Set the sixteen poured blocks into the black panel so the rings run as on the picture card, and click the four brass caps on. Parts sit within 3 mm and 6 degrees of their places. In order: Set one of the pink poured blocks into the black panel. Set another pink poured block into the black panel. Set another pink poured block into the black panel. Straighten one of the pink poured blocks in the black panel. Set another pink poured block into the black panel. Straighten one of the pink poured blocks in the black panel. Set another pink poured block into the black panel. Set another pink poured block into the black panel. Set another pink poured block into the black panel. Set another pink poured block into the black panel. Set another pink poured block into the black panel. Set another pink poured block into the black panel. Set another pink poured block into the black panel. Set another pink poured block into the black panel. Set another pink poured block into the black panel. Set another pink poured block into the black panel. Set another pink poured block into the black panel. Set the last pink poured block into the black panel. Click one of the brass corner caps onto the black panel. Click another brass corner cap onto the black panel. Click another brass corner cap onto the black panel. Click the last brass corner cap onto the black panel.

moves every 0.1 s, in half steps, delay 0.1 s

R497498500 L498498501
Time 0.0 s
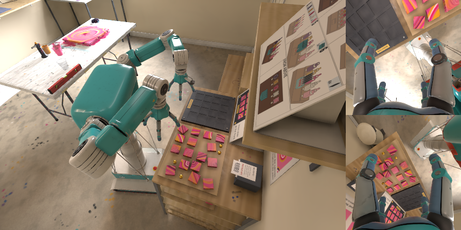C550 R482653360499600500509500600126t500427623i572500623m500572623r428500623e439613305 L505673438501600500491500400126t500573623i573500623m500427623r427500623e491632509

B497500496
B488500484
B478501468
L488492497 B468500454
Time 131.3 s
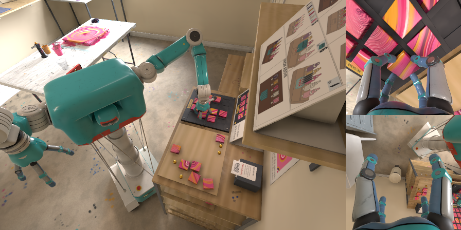C550 R394631308499600501584500555126t500427623i572500623m500572623r428500623e332611294 L540723432506600503593496464045t500529623i529500623m500471622r470500623e525622484

L500502500
hold
hold
hold
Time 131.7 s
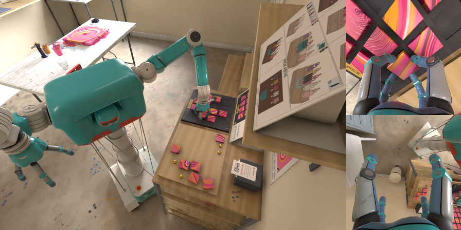C550 R394631308499600501584500555126t500427623i572500623m500572623r428500623e332611294 L540724432506600503593496464045t500529623i529500623m500471622r470500623e525622483

hold
L498502501500498500500
L498506501
L500506503
L500506503
L497504500498500501500
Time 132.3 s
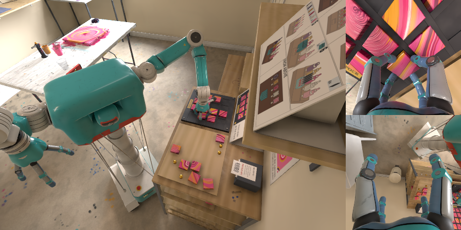C550 R394631308499600501584500555126t500427623i572500623m500572623r428500623e332611294 L540725432506600503593496465045t500529623i529500623m500471622r470500623e526623483

L496502498
L498502501498500507500
L502504503495500511500
hold
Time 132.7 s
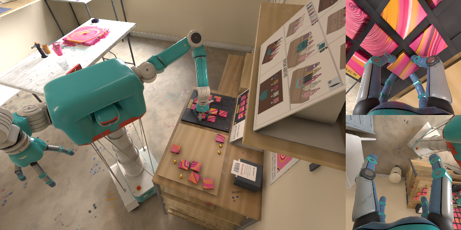C550 R394631307499600501584500555126t500427623i572500623m500572623r428500623e332611294 L539727432502600501594499465045t500529623i529500623m500471622r470500623e526623483

hold
hold
Lt500496499i494500498m500506499r507500498
Lt500501500i499500500m500501500r501500500
Lt500502500i501500500m500499500r499500500
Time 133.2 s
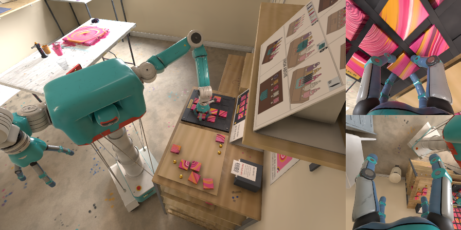C550 R394631308499600501584500555126t500427623i572500623m500572623r428500623e332611294 L540727432500600500594500465047t500531623i530500623m500470623r469500623e526623483

Lt500502500i502500500m500498500r497500500
Li502500500r498500500
Lt500501500
L500496500i502500500
L500494500t500501500i503500500
L500488500
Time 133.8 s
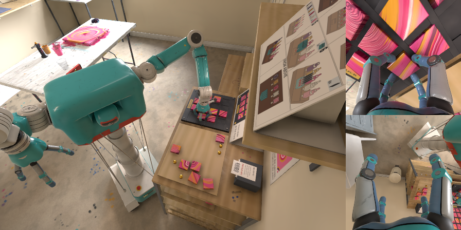C550 R394631308499600501584500555126t500427623i572500623m500572623r428500623e332611294 L540727432500600500594500465051t500532623i531500623m500468623r467500623e526623483

L500482500i501500500
L499478498498502501500i501500500m500499500
L497472492498504501500t500501500r499500500
L494472472500514500500
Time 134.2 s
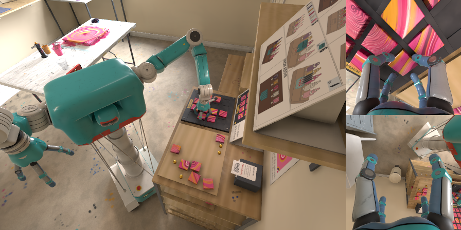C550 R394631308499600501584500555126t500427623i572500623m500572623r428500623e332611294 L540722431500600500593500463052t500533623i533500623m500468623r467500623e524621484

L487480442500528500500m500499500
L482490414501540502500
L478496392501552502500
L476498379500558500500e549536412
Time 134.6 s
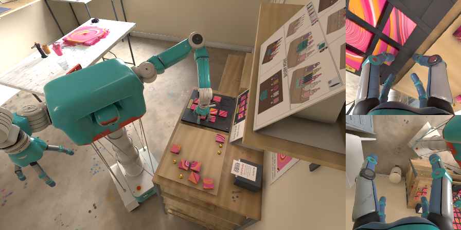C550 R394631308499600501584500555126t500427623i572500623m500572623r428500623e332611294 L536720413499600500578501438053t500533623i533500623m500467623r467500623e532627474

L473498376500560500500e543534394
L473496376500560500500
L473498379500560500500
L473498376498560501500
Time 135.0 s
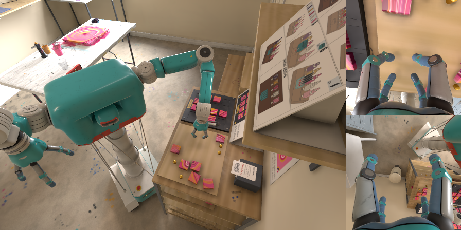C550 R394631307499600501584500555126t500427623i572500623m500572623r428500623e332611294 L530720386500600501542501409053t500533623i533500623m500467623r467500623e539634451

L473498376498560501500
L474498377499560498500
L473496379497560500500
L473498379498560501500
